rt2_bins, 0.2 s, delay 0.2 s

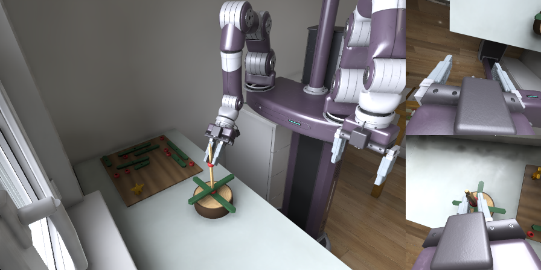R 432 -42 988, 66 26 -70, 36 -93 0, 21. L 281 347 1120, 0 0 -100, 0 -100 0, 94. Base. Camera 842 544 1529, -47 -71 -52, -81 58 -6

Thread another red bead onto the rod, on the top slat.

0 128 128 100 128 128 128 217 128 128 128 128 128 128 0 128 128 128
